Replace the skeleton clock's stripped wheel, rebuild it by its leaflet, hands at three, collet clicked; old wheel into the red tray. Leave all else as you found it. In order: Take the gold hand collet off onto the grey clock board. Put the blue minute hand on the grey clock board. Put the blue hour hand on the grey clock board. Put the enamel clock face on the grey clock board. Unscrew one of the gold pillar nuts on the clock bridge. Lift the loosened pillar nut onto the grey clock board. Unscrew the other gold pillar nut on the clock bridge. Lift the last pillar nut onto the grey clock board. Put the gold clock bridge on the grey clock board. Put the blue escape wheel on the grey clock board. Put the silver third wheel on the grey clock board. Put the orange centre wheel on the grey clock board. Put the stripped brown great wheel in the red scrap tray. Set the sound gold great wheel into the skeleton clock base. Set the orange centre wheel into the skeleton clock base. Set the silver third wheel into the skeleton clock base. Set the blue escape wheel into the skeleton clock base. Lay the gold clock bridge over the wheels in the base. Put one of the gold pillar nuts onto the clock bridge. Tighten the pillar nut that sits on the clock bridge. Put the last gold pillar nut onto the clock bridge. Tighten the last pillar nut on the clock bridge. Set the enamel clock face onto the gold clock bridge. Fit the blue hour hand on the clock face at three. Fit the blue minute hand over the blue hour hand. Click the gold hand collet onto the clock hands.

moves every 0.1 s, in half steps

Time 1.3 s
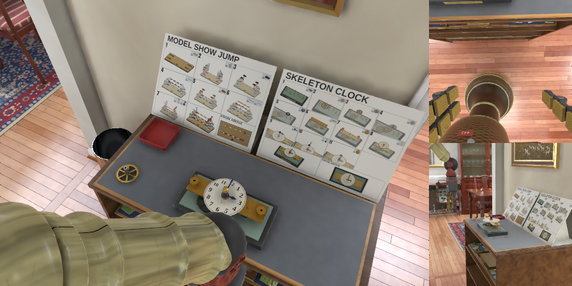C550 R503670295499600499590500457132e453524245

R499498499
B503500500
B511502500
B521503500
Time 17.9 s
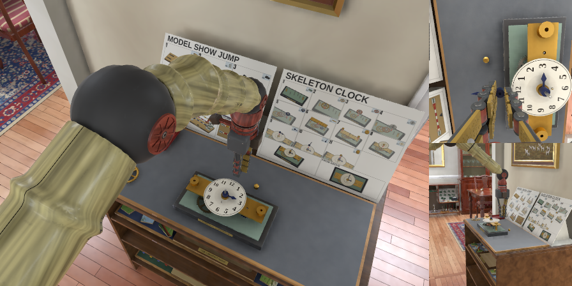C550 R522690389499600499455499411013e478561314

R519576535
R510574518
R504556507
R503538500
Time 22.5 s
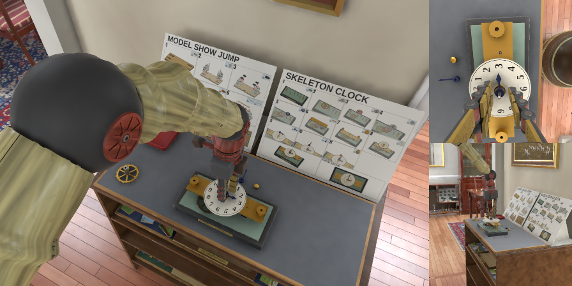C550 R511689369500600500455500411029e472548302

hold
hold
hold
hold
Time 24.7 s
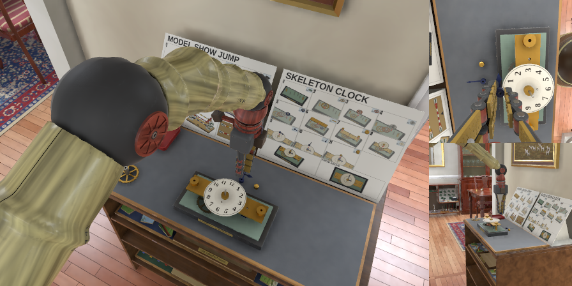C550 R524682384499600499454498411014e476552308

R566542570
R563550567
R557562559
R544576544
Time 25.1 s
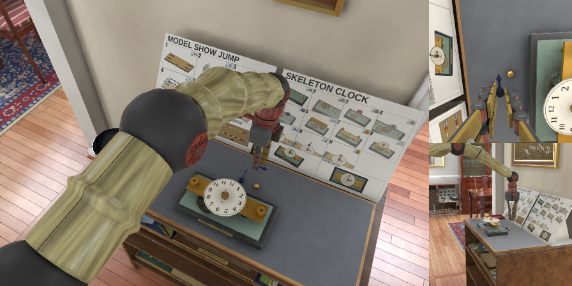C550 R537694398499600499454498411014e486572319

R528580529
R512568514
R502548504
R499526499
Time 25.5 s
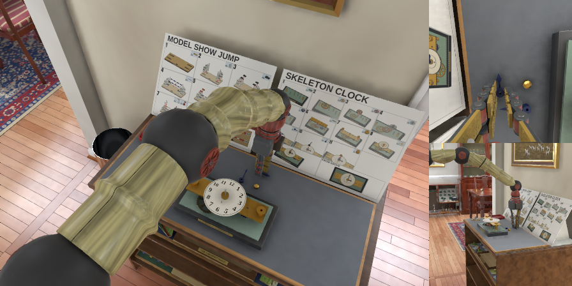C550 R540708401500600499454499411013e490586324

R497516497
hold
hold
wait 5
R498496496
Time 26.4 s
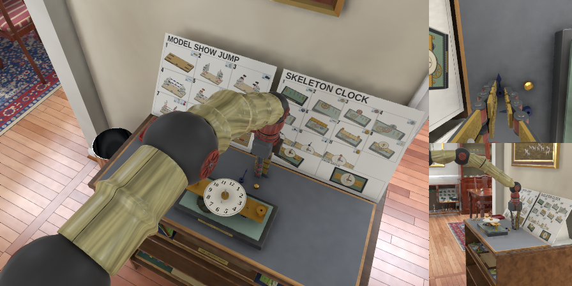C550 R540710401500600500454500411013e490587324

hold
hold
hold
R499498499500500500515
hold
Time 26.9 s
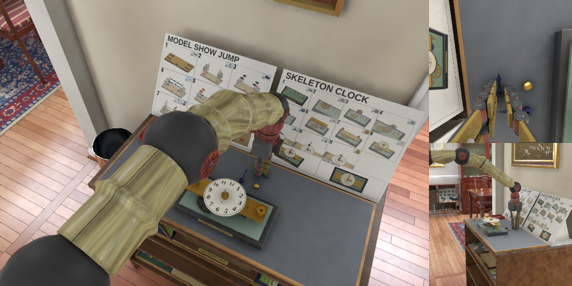C550 R540710401500600500454500411013e490587324

hold
hold
hold
hold
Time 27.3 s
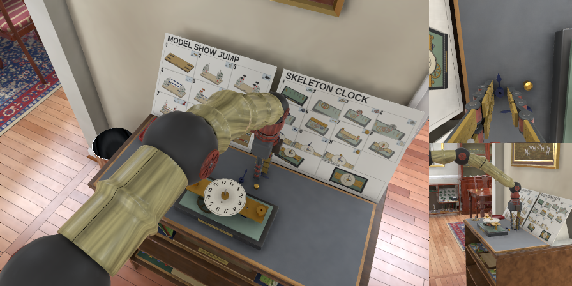C550 R540710401500600500454500411028e490587324

hold
hold
R497488497500500500507
R497476497
R497456494
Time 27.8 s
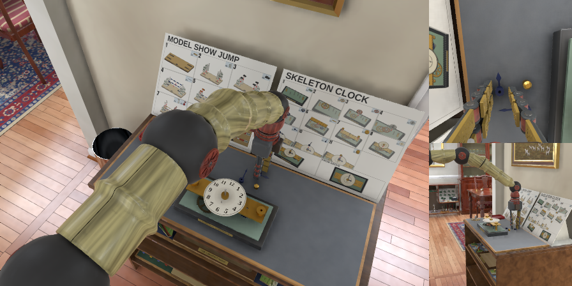C550 R540708401500600500454500411029e489586324

R493432490
R481414477
R463412457
R446422441
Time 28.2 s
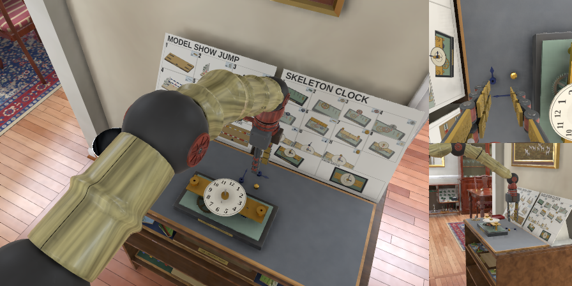C550 R536693396500600500454500411036e485570318

R437440430
R431452424
R431458421
R435462426
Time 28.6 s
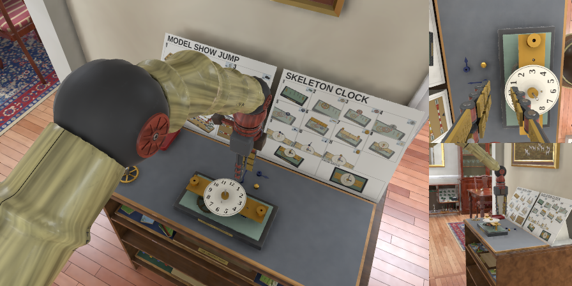C550 R521682381501600501454501411036e475551306

R441470434
R455490449
R472518468
R487536482
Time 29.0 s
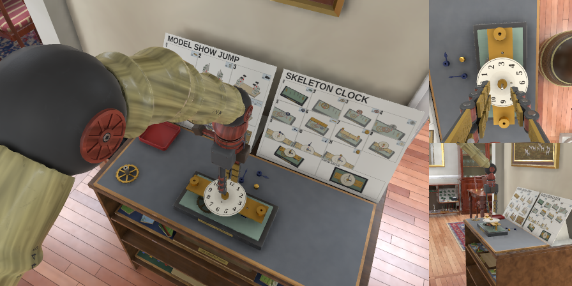C550 R511680370501600500454501411036e470544299

R496534493
R500520497
hold
hold
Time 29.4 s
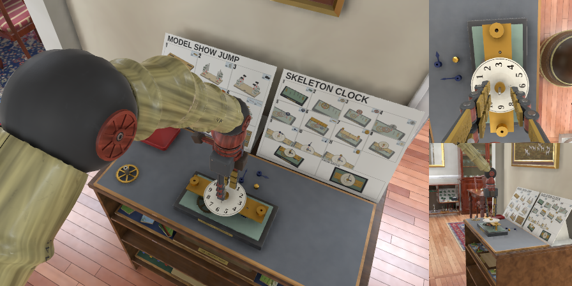C550 R511686369500600500454500411036e471546301

R498496496
hold
hold
R501498499
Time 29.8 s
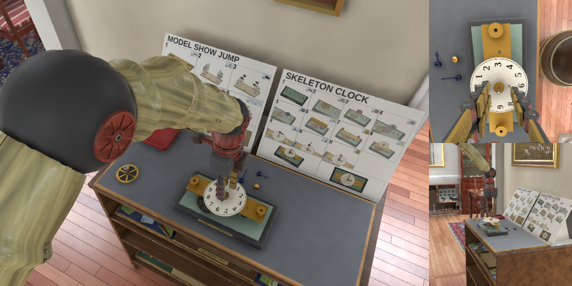C550 R511685369500600500454500411036e471546301

R501498499
R501498499
hold
hold
R501502499
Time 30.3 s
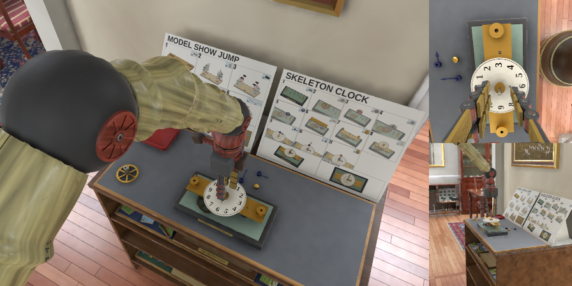C550 R511686369500600500454500411036e471546301

R501510499
R501518499
R501522499
R500518497
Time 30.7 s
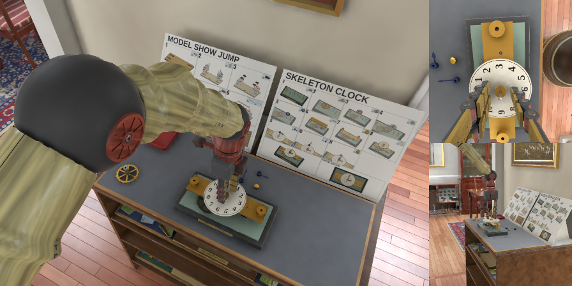C550 R511690369500600499454499411036e472549303

R500510497
hold
hold
R499498499503500500477
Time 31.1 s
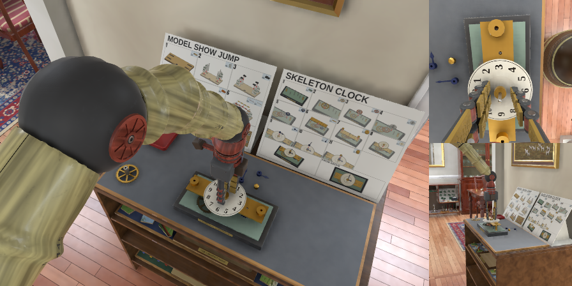C550 R511691369500600500454500411036e472549303

hold
R499498499500500500500
hold
hold
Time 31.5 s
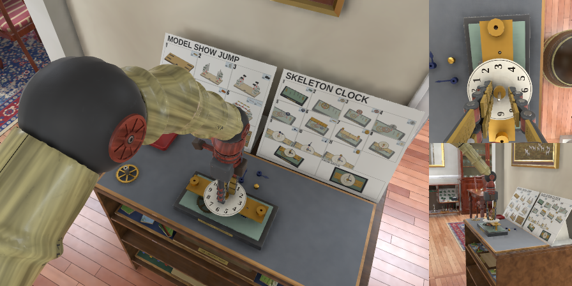C550 R511691369500600500454499411028e472549303

hold
hold
hold
hold
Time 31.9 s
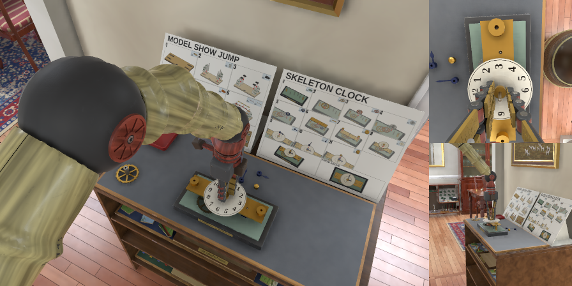C550 R511691370500600500454500411020e472549303

R500498497500500500490
hold
hold
hold
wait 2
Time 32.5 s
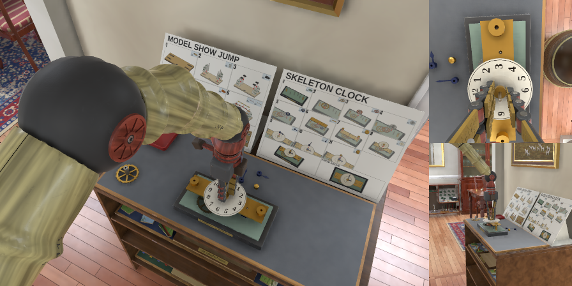C550 R511691370500600500454500411019e472549303

R500486497
R500472497
R501458499
R501450496
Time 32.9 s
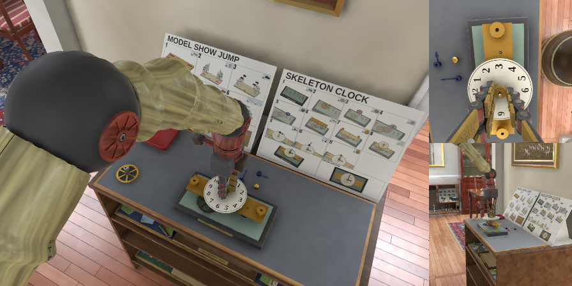C550 R511686369500600500454500411019e471547302

R501446496
R506448497
R523458499
R542474502
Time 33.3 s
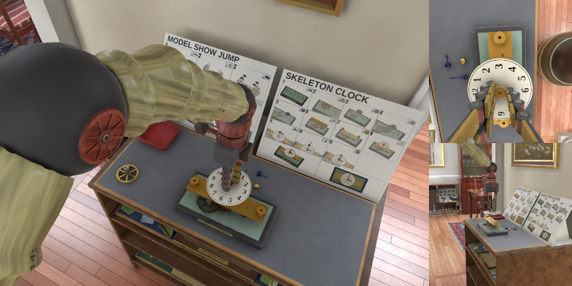C550 R514676370500600500454500411019e470542298

R568500501
R588516503
R599524503
R603524501
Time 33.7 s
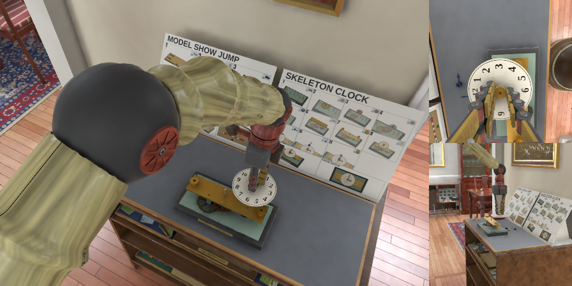C550 R534680371499600499454499411019e480549301

R605524500
R603524501
R602524503
R602526503
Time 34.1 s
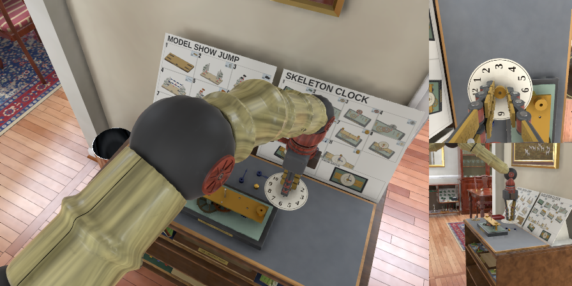C550 R556686371499600499454499411019e493561304

R598538504
R588552503
R564566502
R540574502
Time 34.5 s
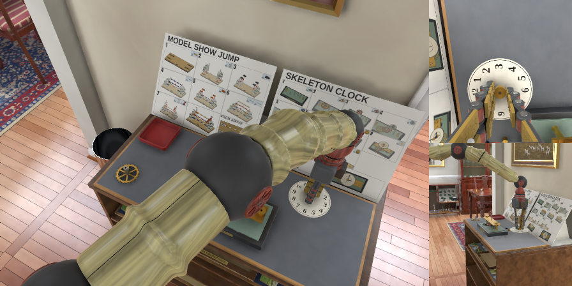C550 R573699372498600499454499411019e506579307

R516562501
R503542500
R496524499
R494514497
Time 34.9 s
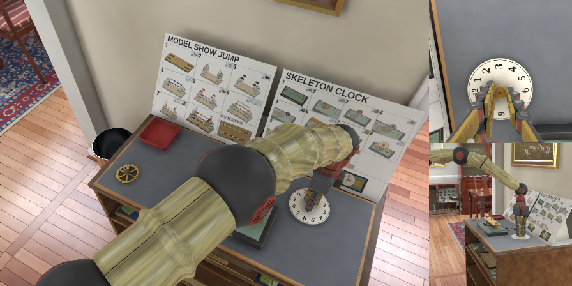C550 R575709372499600500454500411019e508586309

R497506500
hold
hold
hold
R496496499501500499516
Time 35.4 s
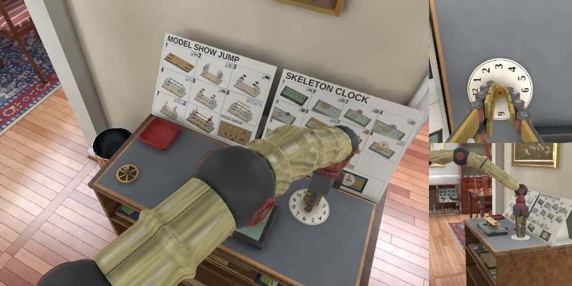C550 R575709372500600500454500411019e508587309

hold
hold
hold
hold
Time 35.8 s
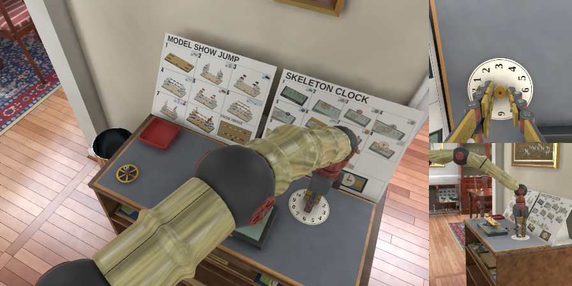C550 R575710372500600500454500411030e508587309

hold
hold
R499496499
hold
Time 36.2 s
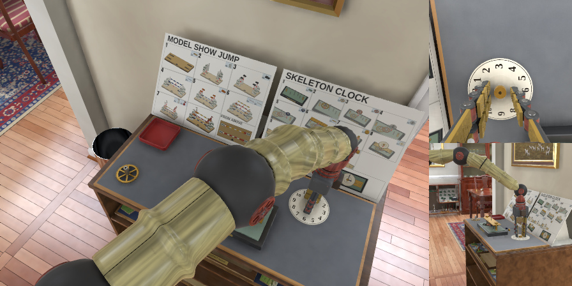C550 R575710372500600501454500411036e508587309

hold
R497496497
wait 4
R494494500
hold
